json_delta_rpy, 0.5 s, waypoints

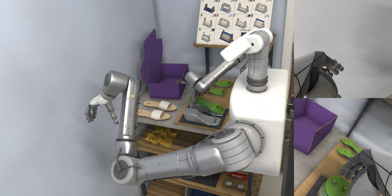R 451 -575 101, 10 -2 -99, -2 -100 2, 62, tips 12 11 134, 25 90 135, 6 90 135, -11 90 131. L 673 36 354, 0 0 -100, -100 0 0, 104, tips 9 10 133, 25 -112 135, 6 -113 135, -11 -113 131. Base. Camera -33 951 1119, 40 -75 -52, -91 -38 -14

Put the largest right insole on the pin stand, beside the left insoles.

{"right": {"position": {"x": 0.5, "y": -3.5, "z": 13.7}, "grip": 0.64, "thumb": {"thumb_x": -0.7, "thumb_y": -2.1, "thumb_z": 0.1}, "index": {"index_x": 0.2, "index_y": 1.4, "index_z": 0.3}, "middle": {"middle_x": 0.4, "middle_y": 3.0, "middle_z": 0.2}, "ring": {"ring_x": -0.1, "ring_y": 2.5, "ring_z": 0.2}}, "left": {"position": {"x": 0.0, "y": -0.3, "z": 0.0}, "rotation": {"roll": -0.1, "pitch": -0.1, "yaw": 0.0}}, "base": {"forward": -0.2, "left": -0.1, "turn_left": 0.0}}
